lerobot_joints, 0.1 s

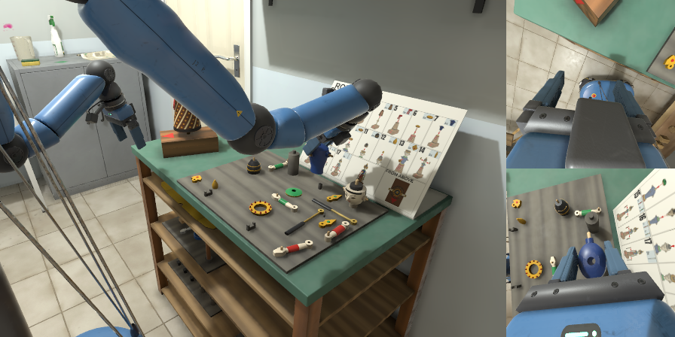R joints 23 36 64 38 -100 93, 642 -302 134, 19 58 -79, 95 -32 0, 50. L joints 4 -7 126 3 -105 -9, 425 232 107, 25 -3 -97, -9 -100 0, 94. Torso joints 673. Base. Camera -197 -653 520, 74 50 -45, 56 -83 0
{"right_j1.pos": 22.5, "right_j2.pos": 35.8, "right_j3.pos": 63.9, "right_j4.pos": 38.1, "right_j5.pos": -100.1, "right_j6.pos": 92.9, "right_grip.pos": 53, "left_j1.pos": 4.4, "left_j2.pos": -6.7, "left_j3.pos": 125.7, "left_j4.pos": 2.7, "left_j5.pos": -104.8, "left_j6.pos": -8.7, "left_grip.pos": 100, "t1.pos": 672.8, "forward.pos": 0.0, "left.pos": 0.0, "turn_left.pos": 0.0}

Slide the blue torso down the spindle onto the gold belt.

{"right_j1.pos": 21.0, "right_j2.pos": 34.6, "right_j3.pos": 68.3, "right_j4.pos": 38.5, "right_j5.pos": -101.3, "right_j6.pos": 96.7, "right_grip.pos": 43, "left_j1.pos": 4.4, "left_j2.pos": -6.7, "left_j3.pos": 125.7, "left_j4.pos": 2.6, "left_j5.pos": -104.9, "left_j6.pos": -8.7, "left_grip.pos": 100, "t1.pos": 672.8, "forward.pos": 0.0, "left.pos": 0.1, "turn_left.pos": 0.0}
